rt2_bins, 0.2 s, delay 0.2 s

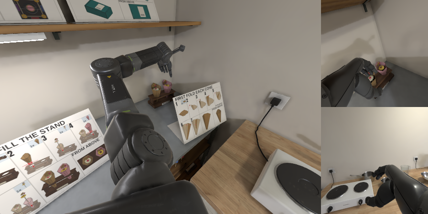R 380 -336 396, 35 74 -58, 90 -10 41, 63, tips 15 8 125, 24 85 125, 6 85 125, -10 41 66, -22 39 60. L 267 833 344, 33 15 -93, -3 -98 -17, 48, tips 15 -15 125, 21 -77 126, 4 -78 125, -13 -78 122, -28 -80 110. Base. Head 75 36. Camera 10 86 637, 20 78 -59, 97 -25 0

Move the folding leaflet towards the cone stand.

0 128 128 128 128 128 128 89 128 128 128 128 128 128 128 128 128 128 128 128 128 128 128 141 111 129 105 115 141 134 128 128 128 128 127 128 128 128 128 128 128 128 128 128 128 128 128 128 128 128
